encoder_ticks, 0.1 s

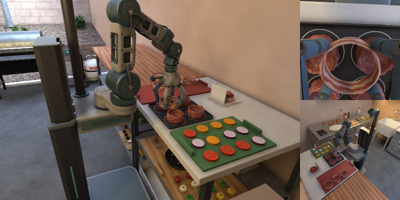R joints 78 -90 -4 135 -1 49 -35, 348 -103 81, 0 1 -100, 67 74 1, 95, tips 0 -57 158, 57 0 158, 0 57 158, -57 0 158. Torso joints 585. Base. Camera -99 -903 527, 35 83 -44, 92 -39 1
2930,1023,2001,3579,2040,2609,1654,95,0,-57,158,57,0,158,0,57,158,-57,0,158,585,0,0,2048

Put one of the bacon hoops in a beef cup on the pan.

2966,1097,2020,3561,2045,2613,1557,81,0,-54,157,52,0,157,0,51,157,-51,0,157,585,0,0,2048
